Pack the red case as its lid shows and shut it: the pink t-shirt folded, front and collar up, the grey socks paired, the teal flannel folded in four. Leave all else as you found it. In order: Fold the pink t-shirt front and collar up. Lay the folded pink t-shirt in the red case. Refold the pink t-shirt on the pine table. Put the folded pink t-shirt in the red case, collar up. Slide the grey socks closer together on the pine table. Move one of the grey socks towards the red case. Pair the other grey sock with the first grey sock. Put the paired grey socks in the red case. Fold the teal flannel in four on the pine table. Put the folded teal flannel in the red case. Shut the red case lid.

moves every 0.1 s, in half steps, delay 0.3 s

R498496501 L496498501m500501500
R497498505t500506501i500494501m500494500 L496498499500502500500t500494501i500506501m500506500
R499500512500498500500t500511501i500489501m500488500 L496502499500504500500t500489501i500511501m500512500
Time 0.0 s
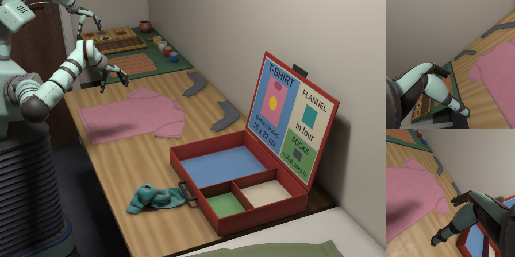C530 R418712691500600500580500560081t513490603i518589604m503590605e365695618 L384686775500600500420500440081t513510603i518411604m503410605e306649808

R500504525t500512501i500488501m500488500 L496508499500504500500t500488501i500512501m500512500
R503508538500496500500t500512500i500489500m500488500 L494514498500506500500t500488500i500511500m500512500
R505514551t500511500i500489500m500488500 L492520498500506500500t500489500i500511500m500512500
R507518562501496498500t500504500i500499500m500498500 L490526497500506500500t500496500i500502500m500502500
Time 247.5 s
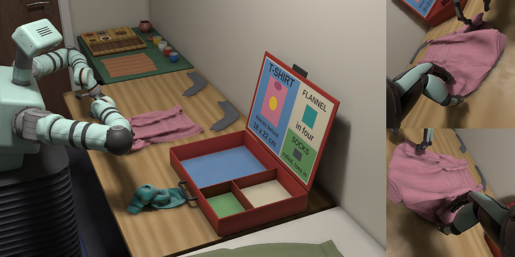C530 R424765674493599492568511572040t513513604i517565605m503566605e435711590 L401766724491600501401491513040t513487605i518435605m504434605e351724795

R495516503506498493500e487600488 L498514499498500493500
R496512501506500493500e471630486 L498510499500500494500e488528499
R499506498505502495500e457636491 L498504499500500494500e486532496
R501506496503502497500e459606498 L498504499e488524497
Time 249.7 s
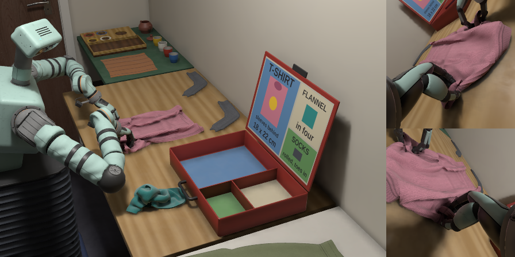C530 R426771676501600501569499573016t513524605i518553605m504553605e427745588 L404771723501600500401501513016t513475605i518447605m504447605e348734794

R501506502t500506499i500496500m500496500 L504506499t500493499i500500499m500505500
R501506502t500507499i500496500m500496500 Lt500493499m500505500
Ri500496500m500496500 Lt500495499m500500501
Rt500505500i500496501m500496501 L498504499500500500500t501484494i500508498m500504498
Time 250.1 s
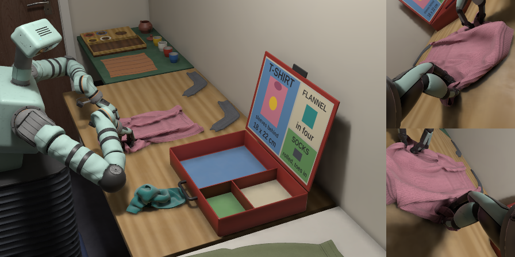C530 R427771677501600501569499573008t513528605i518548605m504548605e428745589 L405771723501600500401501513005t513470605i518452605m504452605e349734793

Rt500506499i500501500m500496500 Lt503471485i499518493m500509495
Rt500510497i499495498m500497499 Lt505463476i498524488m501513493
Rt502525489i498485493m500492496
Rt505537479i498476487m501487493 Lt506463476i499523487
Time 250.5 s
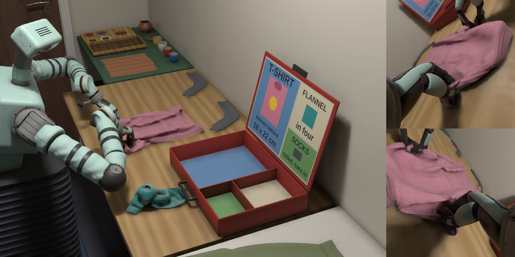C530 R427771677501600501569499572002t513530605i518545606m504545606e428745589 L405771723501600500401501513001t513467605i518453605m503454605e349734793

Rt505540475i496475485m501486492
Ri495477486
Ri497476486 Lt506463476
hold
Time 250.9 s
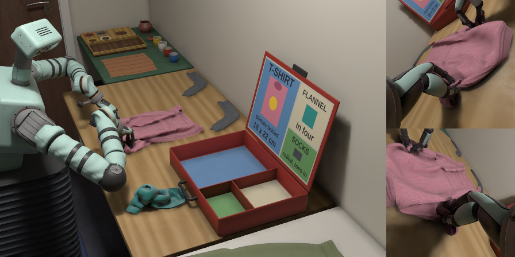C530 R427771677501600500569499573000t513532605i519543605m502544605e428745589 L405771723501600500401501513000t513466604i517454605m501456604e349734793

hold
R502498499498500501500i497475485 L501496502501500504500
R505488497497498503500 L505486505
R509472498495498505500 L508472510500500506500
R509456496495498505500 L509456515502500509500
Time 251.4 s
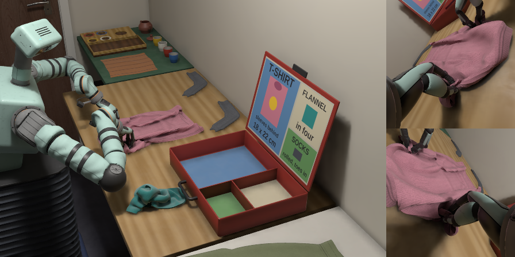C530 R427771677500600500569500573000t512532605i518543605m503544605e428744589 L405771723501600500401501513000t513466604i517454605m501456604e349733793

R509450496495496505500 L511448515502500509500
R511450497494496507500 L511450513502500507500
R511458499494498507500i497478486 L509460513500500506500
R506470500495498505500 L506470510500500506500
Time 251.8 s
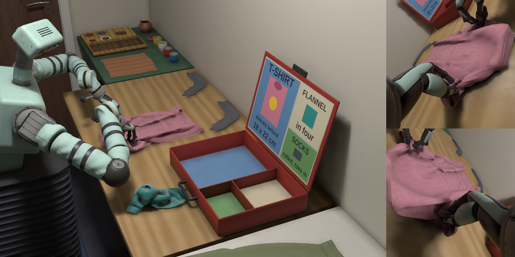C530 R430765676497600497568505574000t511533605i518541605m503544605e432736590 L407765726495600501401495513000t513466604i517454605m501457604e351725794

R502482501 L503482505
hold
hold
hold
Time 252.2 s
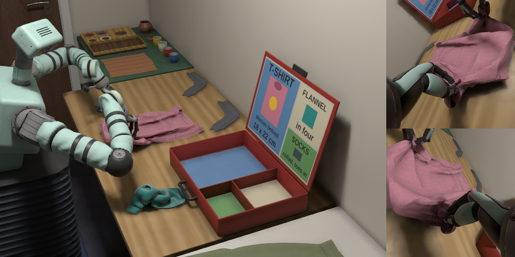C530 R431757676493599492566510575000t511533605i518541605m503544605e434730591 L409757728490600501401490513000t513466604i517454605m501457604e352719795

hold
hold
R498500499 L498500499
hold
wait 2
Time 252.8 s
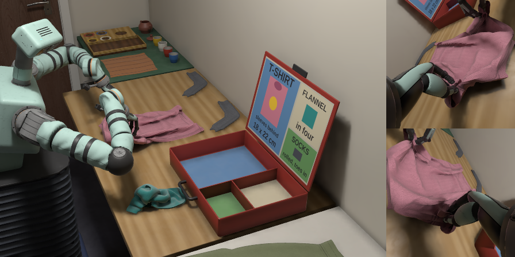C530 R432757676493599492566510575000t511533605i518541605m503544605e434730591 L409757728490600501401490513000t513466604i517454605m501457604e352719795

hold
R506490502501500498500 L503488503501498498500
R514480504503502495500 L510478509500496494500
R521466506506502493500 L519466515500496492500
R529454508506502493500e506488508 L527454522502494492500
R540442512504502491500e509484515 L537442526503494490500
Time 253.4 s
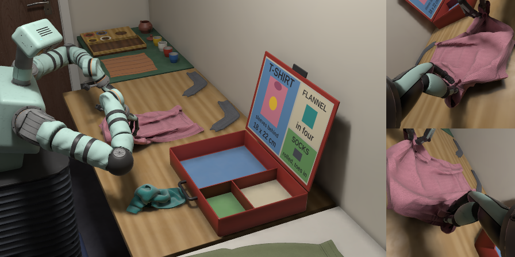C530 R433756676494600493566509575000t511533605i518541605m503544605e434729591 L410756729491600501401491512000t513466604i517454605m501457604e352718795

R546434514506502491500e510478517 L542434528501494488500
R548430514507502489500e510476517 L546430530501494488500
R548430514507502489500e511478521 L546430530501494488500
R547428516507502489500 L544428528501494488500
